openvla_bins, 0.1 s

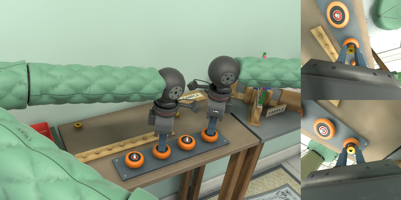R 196 90 956, -5 82 57, 26 -54 80, 24. L 36 130 885, -5 82 57, -11 57 -82, 24. Camera 667, 6 -82 -57

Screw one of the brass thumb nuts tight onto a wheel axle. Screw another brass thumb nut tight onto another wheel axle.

128 128 128 126 162 153 23 128 128 128 126 162 153 24
